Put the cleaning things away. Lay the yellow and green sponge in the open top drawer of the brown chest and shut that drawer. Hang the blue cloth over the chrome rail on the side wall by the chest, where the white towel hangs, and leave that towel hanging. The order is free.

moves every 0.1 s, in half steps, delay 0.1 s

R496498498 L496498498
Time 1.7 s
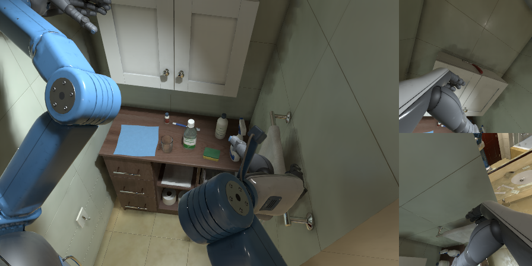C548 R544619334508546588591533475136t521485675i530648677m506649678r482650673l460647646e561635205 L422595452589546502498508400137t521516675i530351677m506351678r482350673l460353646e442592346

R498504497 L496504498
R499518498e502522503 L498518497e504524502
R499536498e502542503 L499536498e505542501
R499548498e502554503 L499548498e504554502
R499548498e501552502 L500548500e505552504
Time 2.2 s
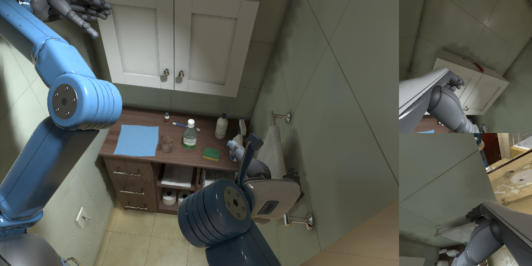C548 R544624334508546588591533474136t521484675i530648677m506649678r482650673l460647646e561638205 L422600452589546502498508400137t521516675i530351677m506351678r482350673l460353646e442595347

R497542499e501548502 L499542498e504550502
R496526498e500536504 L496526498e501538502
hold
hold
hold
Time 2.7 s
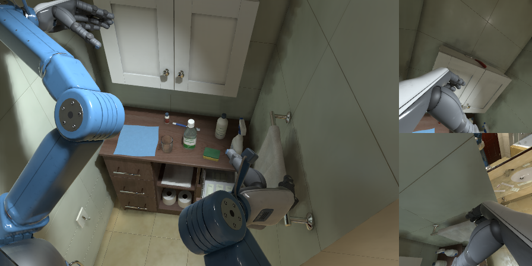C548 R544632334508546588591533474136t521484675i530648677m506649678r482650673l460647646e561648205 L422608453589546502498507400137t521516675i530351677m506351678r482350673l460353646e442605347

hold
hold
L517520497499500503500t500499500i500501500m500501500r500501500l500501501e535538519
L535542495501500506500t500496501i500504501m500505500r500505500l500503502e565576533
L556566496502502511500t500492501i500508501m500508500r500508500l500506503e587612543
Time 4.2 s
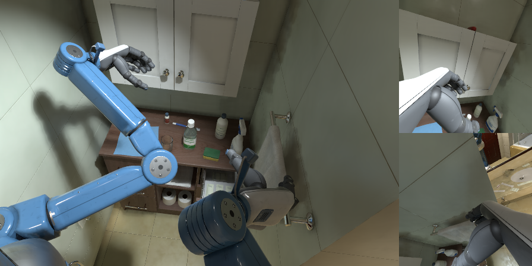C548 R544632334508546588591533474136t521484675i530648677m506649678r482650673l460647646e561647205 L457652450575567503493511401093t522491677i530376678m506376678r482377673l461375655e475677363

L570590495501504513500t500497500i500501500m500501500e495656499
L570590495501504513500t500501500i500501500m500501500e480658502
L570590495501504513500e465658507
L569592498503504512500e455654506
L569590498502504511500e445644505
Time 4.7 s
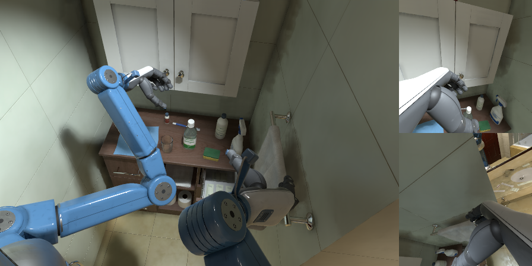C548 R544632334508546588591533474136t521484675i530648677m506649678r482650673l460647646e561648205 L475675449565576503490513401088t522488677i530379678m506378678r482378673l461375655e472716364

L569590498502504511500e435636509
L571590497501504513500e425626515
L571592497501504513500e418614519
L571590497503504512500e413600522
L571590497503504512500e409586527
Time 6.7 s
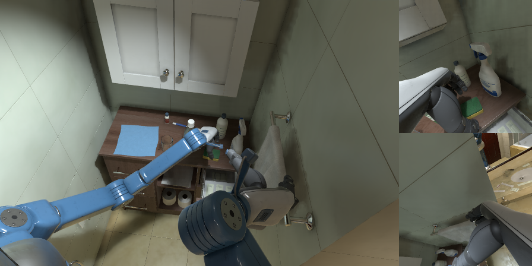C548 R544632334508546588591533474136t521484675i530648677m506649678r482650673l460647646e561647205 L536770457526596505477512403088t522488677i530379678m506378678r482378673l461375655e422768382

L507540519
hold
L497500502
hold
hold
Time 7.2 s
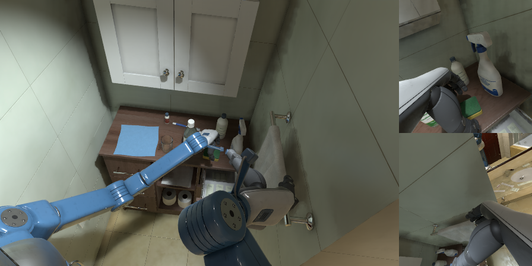C548 R544632334508546588591533474136t521484675i530648677m506649678r482650673l460647646e561647205 L539779462527596506477513403088t522488677i530379678m506378678r482378673l461375655e422769380

hold
hold
L497496499
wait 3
L499516510
L502534520
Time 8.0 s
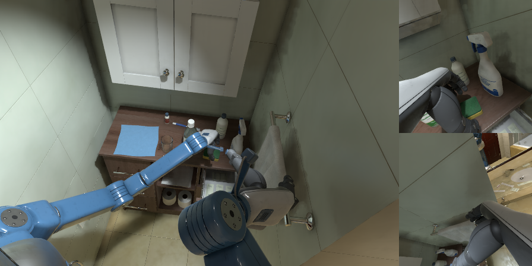C548 R544632334508546588591533474136t521484675i530648677m506649678r482650673l460647646e561647205 L538779462527596507477513403088t522488677i530379678m506378678r482378673l461375655e422769380

L504550526500502500500e502494508
L505550523500502500500e501494506
L501548518e501498502
L502542511e502500496
L500538507
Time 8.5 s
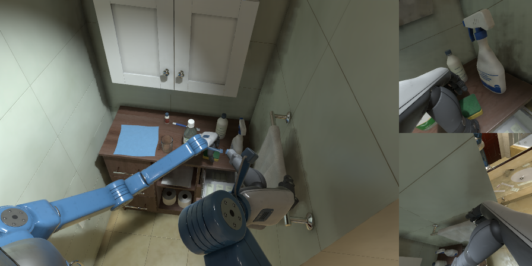C548 R544632334508546588591533474136t521484675i530648677m506649678r482650673l460647646e561647205 L540790467526596506476512404088t522488677i530379678m506378678r482378673l461375655e421768381

L500534504
L498520501
hold
L497498499
hold
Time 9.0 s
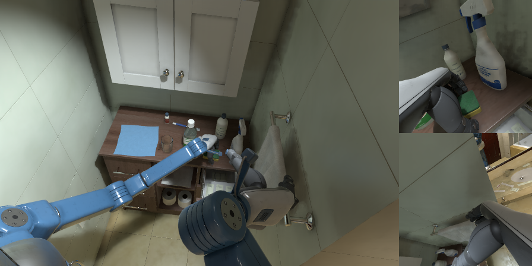C548 R544632334508546588591533474136t521484675i530648677m506649678r482650673l460647646e561647205 L540798469527596506476513404088t522488677i530379678m506378678r482378673l461375655e421770380

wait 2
Lt500498500i500501500m500502500r500502500l500503500
Lt500495500i500505500m500505500r500505500l500506500
Lt500491500i500508500m500508500r500508500l500509500
Lt499489500i500510500m500510500r500510500l500510500
Lt499489500i500511500m500511500r500511500l500511500
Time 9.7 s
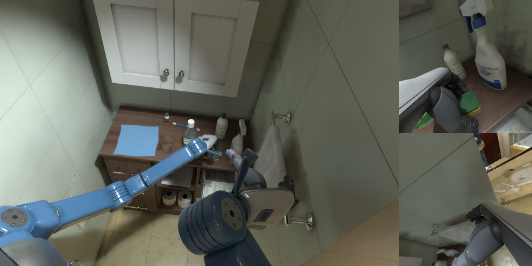C548 R544632334508546588591533474136t521484675i530648677m506649678r482650673l460647646e561647205 L540798469527596506476513404076t522482677i530385678m506385678r482384673l461383655e421770380

Lt500490500i500511500m500511500r500511500l500511500
Lt500491500i500505500m500506500r500510500l500506500
Li500506500m500505500r500505500l500504500
Lt500497500i500505500m500505500r500504500
Lt500500499i500502500m500501500l500502500
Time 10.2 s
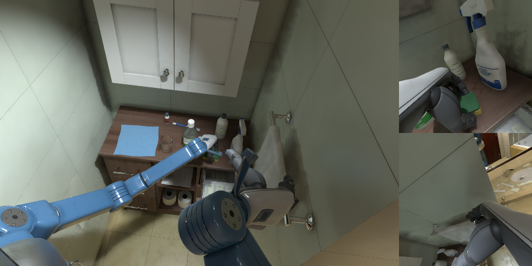C548 R544632334508546588591533474136t521484675i530648677m506649678r482650673l460647646e561647205 L540798469527596506476513404056t522472677i530395678m506395678r482396673l461395655e421770380

Lt500494499i500504499m500502499r500506500l500505500
Lt500487498i500506499m500503499r500506500
L498492497t501484498i500508499m500505499
L500468493t500486498
L503444482i500506499m500504499r500503499l500502500e512486509
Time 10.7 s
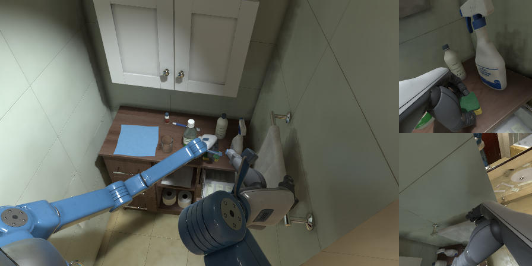C548 R544632334508546588591533474136t521484675i530648677m506649678r482650673l460647646e561647205 L540797468527596506476513404047t522468676i530400678m506399678r482401673l461400655e421770380

L520436455r500504499e510480517
L536450424t499495499i500503499m500503500l500503500e515482510
L551470403t499497500i500502500r500504500e521482504
L557488393t499498500i500501500m500502500e523482503
L559498392t499498500e529482499
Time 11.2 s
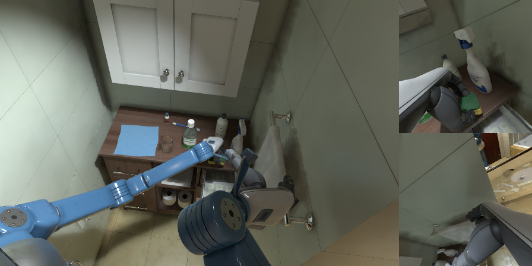C548 R544632334508546588591533474136t521484675i530648677m506649678r482650673l460647646e561647205 L548786453527596507477514404044t522467677i530402678m506401678r482404673l461403655e422767382

L559502392r500503500l500501500e540490481
L552514396e543504462
L544534406t499496499e536514455
L526548431t499497499i500501500e521518462
L511546461m500501500e508514474
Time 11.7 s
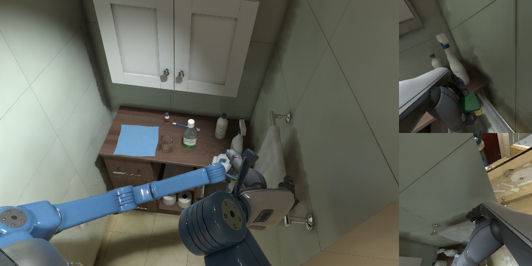C548 R544632334508546588591533474136t521484675i530648677m506649678r482650673l460647646e561647205 L561791428526596507477513404047t522470677i530402678m506401678r482405674l461404655e429768376

L498530485e502508487
Le504502495
L497498499
hold
hold
L498522497498500501500
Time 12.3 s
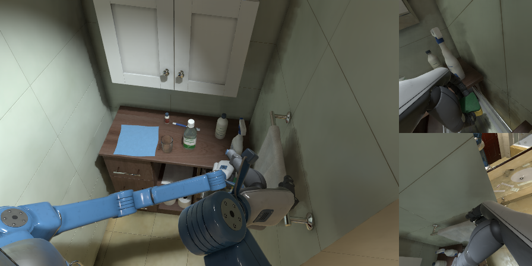C548 R544632334508546588591533474136t521484675i530648677m506649678r482650673l460647646e561647205 L562797424527596506476513404049t522471677i530401678m506401678r482405674l461404655e429771372

L497548495
L497578490497500502500
L498586489495498503500e501510483
L497594490495498503500
L496590498497500502500
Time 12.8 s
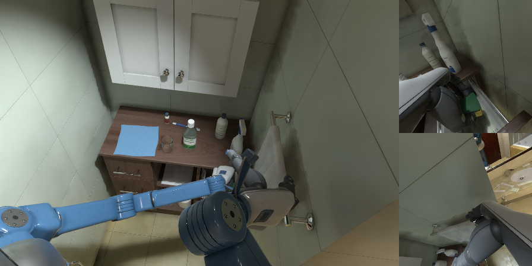C548 R544632334508546588591533474136t521484675i530648677m506649678r482650673l460647646e561647205 L562808423525597504476511403049t522471677i530401678m506401678r482405674l461404655e429773369

L496586505497500502500
L498580513497500502500
L499572522497500502500
L500568528
L500558535498500501500
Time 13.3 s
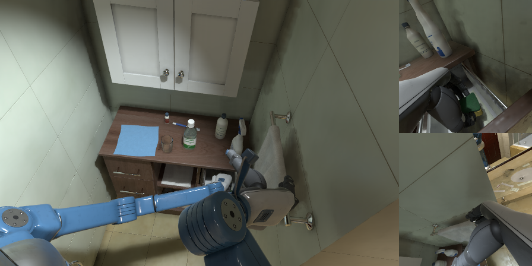C548 R544632334508546588591533474136t521484675i530648677m506649678r482650673l460647646e561647205 L562830423522598500476505403049t522471677i530401678m506401678r482405674l461404655e431774366

L500556535
L499550538498498501500
L500550535
L502542534500500500500
L499538529
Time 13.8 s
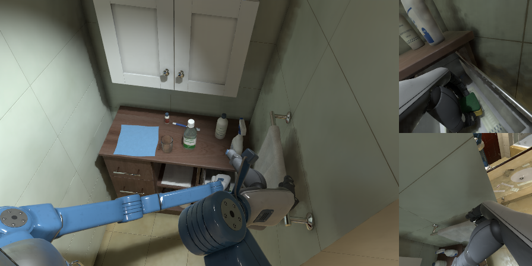C548 R544632334508546588591533474136t521484675i530648677m506649678r482650673l460647646e561647205 L563847433520598497476502403049t522471677i530401678m506401678r482405674l461404655e438768366

L499520517
L497502507502498499500
hold
hold
hold
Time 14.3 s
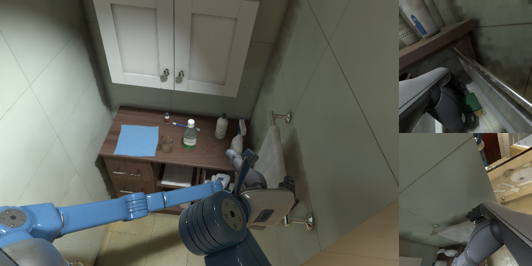C548 R544632334508546588591533474136t521484675i530648677m506649678r482650673l460647646e561647205 L563853437519598497476502403049t522471677i530401678m506401678r482405674l461404655e443764366

hold
Lt500496500
Lt500499500i500497500m500497500r500497500l500495501
Lt500506500i500490500m500490500r500487500l499485501
Lt499509500i500486500m500486500r501483499l500480500
Lt499509499i500488499m500488499r501483499l500483499
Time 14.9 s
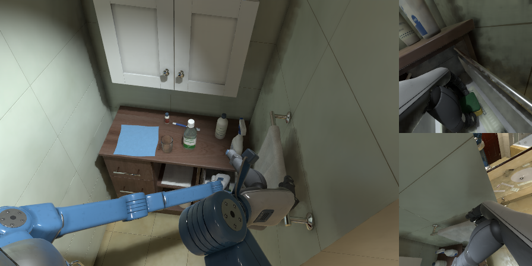C548 R544632334508546588591533474136t521484675i530648677m506649678r482650673l460647646e561647205 L563853437519598497476502403055t522473677i530397678m505397678r482400674l461398656e443764366

Lm500493500
Lr500496500
hold
L495494496
L495474484502500499500i500500501
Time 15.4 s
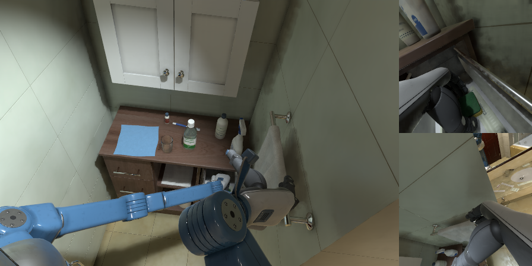C548 R544632334508546588591533474136t521484675i530648677m506649678r482650673l460647646e561647205 L563853437519598497476502403076t521482676i530385677m505385678r482384673l461382655e443764366

L493450469e468524505
L494430455502500496500e461532505
L492422449502500496500e465528500
L493416446
L494410452502502499500
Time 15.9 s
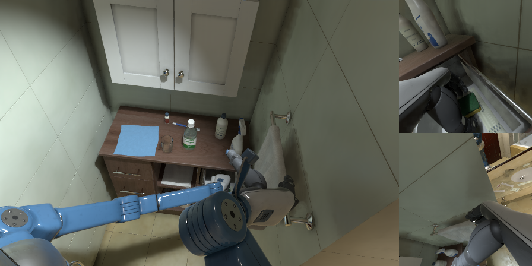C548 R544632334508546588591533475136t521484675i530648677m506649678r482650673l460647646e561648205 L562841429522598500477505403077t521482676i530385678m505385678r482384673l461381655e433773367

L493402462503502498500
L491394470503502498500
L490386480503500498500e497490518
L490382487503500498500
L486384480508500498500
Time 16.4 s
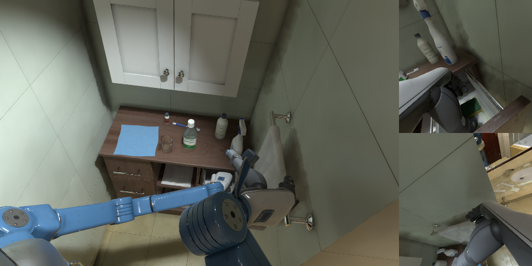C548 R544632334508546588591533475136t521484675i530648677m506649678r482650673l460647646e561648205 L560817420524597504477510403076t521482676i530385678m505385678r482384673l461382655e427776367

L479394461511500498500
L471424429518498499500
L464454402525494499500e484526474
L460484384529494501500
L459496382530492503500
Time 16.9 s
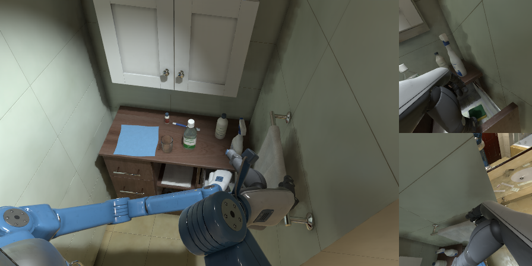C548 R544632334508546588591533475136t521484675i530648677m506649678r482650673l460647646e561648205 L555795408527595518480524405076t521482676i530385678m505385678r482384673l461381655e423779366

L460510384528492504500
L462524387527492502500e490530452
L466552401527494502500e486528457
L471580422523494503500e484528458
L482602450517496501500e485524460
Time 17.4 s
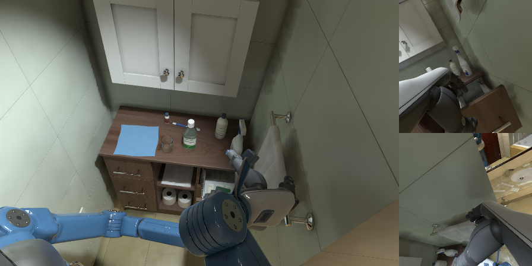C548 R544632334508546588591533475136t521484675i530648677m506649678r482650673l460647646e561647205 L545798381525586544486548413076t521482676i530385678m505385678r482384673l461381655e418788355

L489612474513496502500e488520465
L493616492510498501500e492514472
L494608501507498500500e495510477
L497584514
L499554522
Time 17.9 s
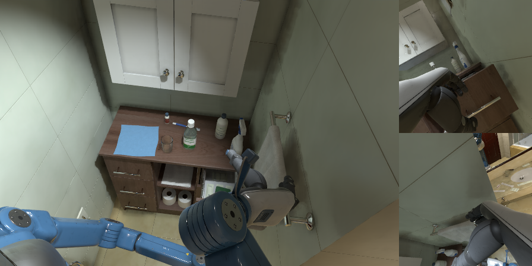C548 R544632334508546588591533474136t521484675i530648677m506649678r482650673l460647646e561647206 L542826375522580555488558420076t521482676i530385678m505385678r482384673l461381655e415793347

L498524520500502500500
hold
L497498499500500500500
hold
hold
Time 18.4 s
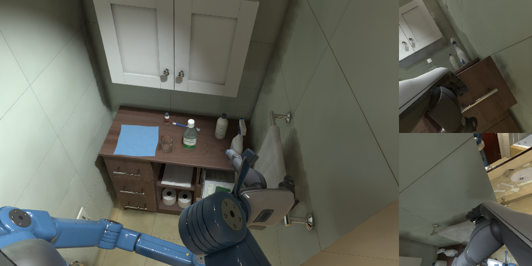C548 R544632334508546588591533474136t521484675i530648677m506649678r482650673l460647646e561647205 L542833379522580555488559420076t521482676i530385678m505385678r482384673l461381655e414793347

L500496519
L501496537
L503498559
L504498568
L502500585t500499500e504482542
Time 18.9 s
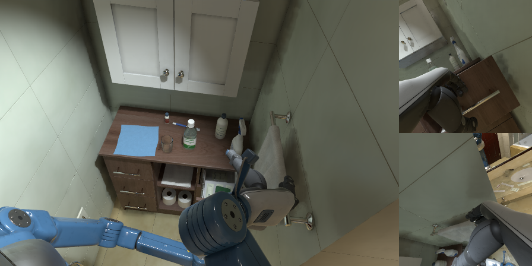C548 R544632334508546588591533474136t521484675i530648677m506649678r482650673l460647646e561647205 L543833384522580556488559420075t521482676i530385678m505388678r482384673l461381655e414792349

L504500591
L505498593m500496500
L505498593
L505496593m500496500
L505498593m500495501
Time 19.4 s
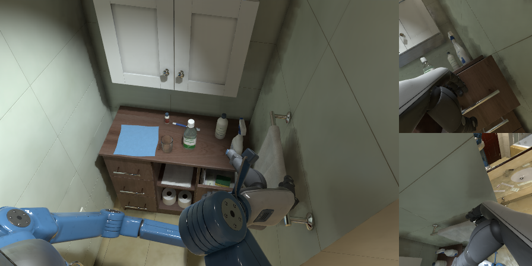C548 R544632334508546588591533474136t521484675i530648677m506649678r482650673l460647646e561648206 L545833405522580556488559420074t521482676i530385678m506388678r482384673l461381655e415788358

L505496593e511474538
L504496588m500495501e513472537
L504496580
L503496566
L502496553m500496500
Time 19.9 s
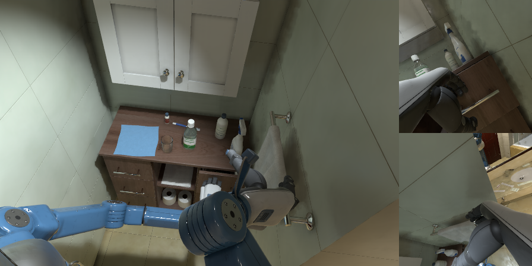C548 R544632334508546588591533474136t521484675i530648677m506649678r482650673l460647646e561648205 L547833427522580556488559420075t521482676i530385678m506386678r482384673l461381655e418782366

L500496542
L498496524
L498498508m500499500
Lm500503500
hold
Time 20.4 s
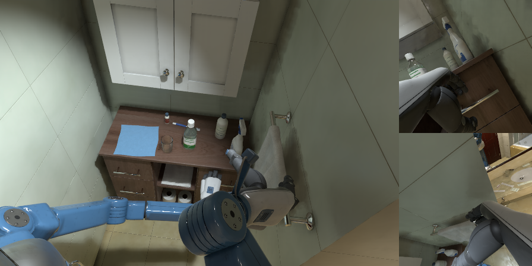C548 R544632334508546588591533474136t521484675i530648677m506649678r482650673l460647646e561648205 L547833436522580555488558420077t521482676i530385678m506382678r482384673l461381655e419780369

hold
hold
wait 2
L499496498
hold
hold
